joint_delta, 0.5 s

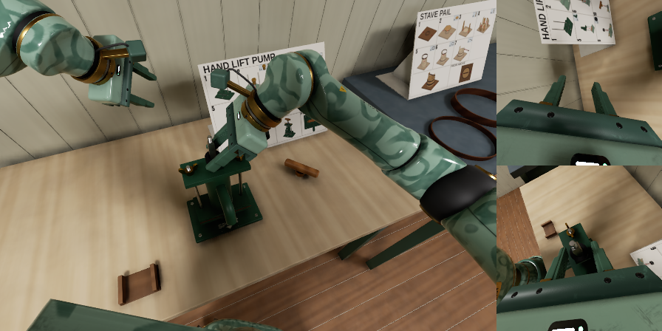R joints 72 9 -63 94 -122 90 -57, 422 126 248, -18 65 -74, 97 26 0, 44. L joints 107 71 -95 120 -131 70 -55, 543 300 299, 63 -14 -76, -77 -2 -63, 50. Torso joints 314. Base. Head 9 52. Camera 150 12 582, 61 10 -79, 16 -99 0

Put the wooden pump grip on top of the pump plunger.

R529525519517526527496500 L500500500500499500501500 B500500500
